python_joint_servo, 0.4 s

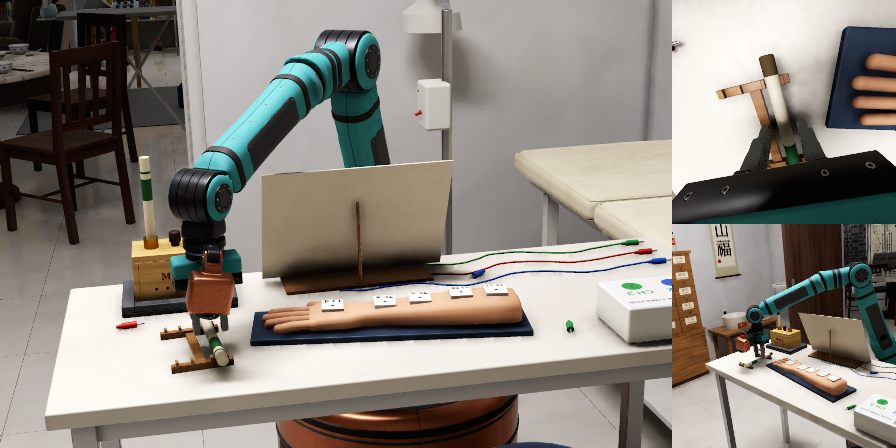R joints 15 14 96 0 70 -43, 756 -186 40, 0 0 -100, -47 88 0, 36. Camera 2256 375 698, -93 -21 -30, -21 98 -3
arm.servo_j([0.261, 0.238, 1.672, -0.001, 1.228, -0.755])
arm.gripper.move(0.036)

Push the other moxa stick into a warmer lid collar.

arm.servo_j([0.261, 0.246, 1.696, -0.001, 1.195, -0.756])
